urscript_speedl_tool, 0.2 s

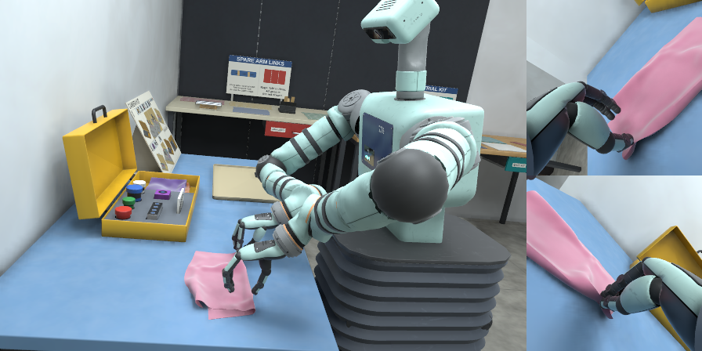R -6 463 951, -34 94 -3, -94 -34 -8, 0, tips 14 33 105, 20 41 105, 3 38 105. L 10 446 763, -17 99 -2, 98 17 9, 34, tips 12 -16 104, 18 -63 105, 3 -63 105. Base. Camera 488, 3 28 96, 99 -11 0

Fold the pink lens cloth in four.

speedl(in_tool([0.000, 0.000, 0.000, 0.00, 0.00, 0.00]), a=5) # right
rq_move(255) # right
set_thumb([0.000, 0.000, 0.000]) # right
set_index([0.000, 0.000, 0.000]) # right
set_middle([0.000, 0.000, 0.000]) # right
speedl(in_tool([-0.001, -0.026, -0.032, -0.39, 0.00, 0.00]), a=5) # left
rq_move(149) # left
set_thumb([0.000, 0.000, 0.000]) # left
set_index([0.000, 0.000, 0.000]) # left
set_middle([0.000, 0.000, 0.000]) # left
set_base([0.000, 0.000, 0.00])
